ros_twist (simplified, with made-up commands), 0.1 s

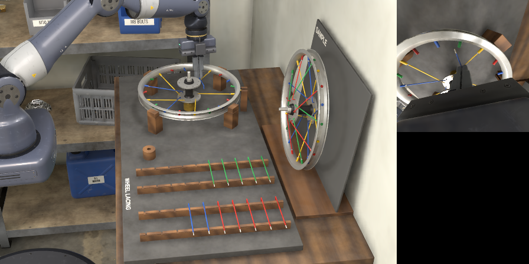R 632 258 101, 1 -18 -98, 100 10 -1, 1. Base. Camera 334 -1432 1036, 14 82 -56, 98 -17 0

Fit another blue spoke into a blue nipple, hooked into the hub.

twist: {linear: {x: -0.025, y: 0.004, z: -0.007}, angular: {x: 0.03, y: 0.03, z: 0.00}}
gripper: {position: 0.000}
cmd_vel: {linear: {x: 0.000, y: 0.000}, angular: {z: 0.00}}
